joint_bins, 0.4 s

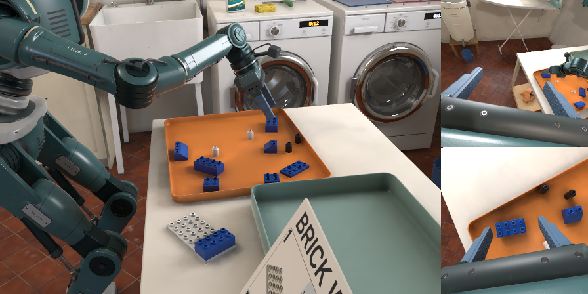R joints 66 13 -65 69 -143 83 57, 637 -82 64, 46 -9 -88, -15 -99 2, 82. L joints 5 97 25 131 -93 54 30, 442 282 379, 82 -29 -50, -35 -93 -4, 110. Torso joints 341. Base. Camera 494 -1158 510, 1 89 -46, 100 -3 -5

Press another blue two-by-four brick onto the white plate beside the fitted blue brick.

127 122 126 119 125 123 131 191 128 127 128 128 128 128 128 255 128 128 128 128
